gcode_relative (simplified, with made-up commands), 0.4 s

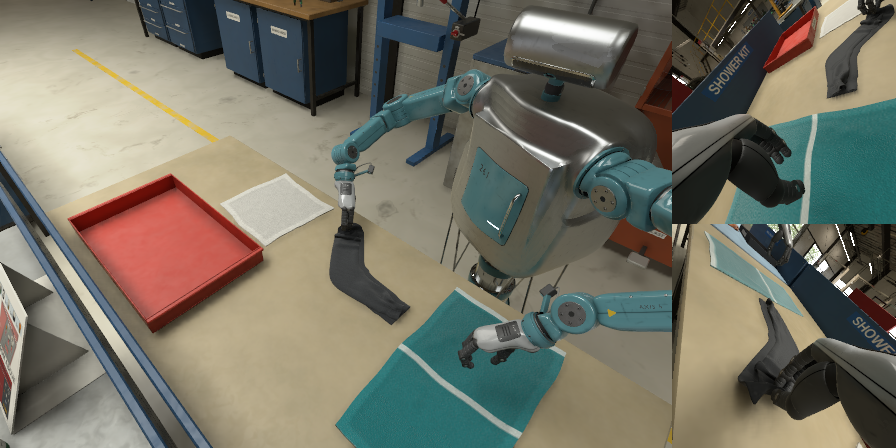R 440 -225 859, 6 13 -99, 37 92 15, 1, tips 16 42 121, 20 57 124, 4 59 124. L 354 334 936, 0 0 -100, -93 38 0, 36, tips 15 -21 124, 21 -72 125, 4 -72 125. Base. Camera 777 611 1675, -25 -70 -67, -94 33 1

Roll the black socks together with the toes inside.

T1 G91 G1 X10.7 Y48.0 Z15.0 A-13.6 B5.7 C-0.6 S0.2
T1 M100 (index) 0.3 -1.5 0.4
T2 G91 G1 X0.0 Y0.0 Z0.0 A0.0 B0.0 C0.0 S35.5
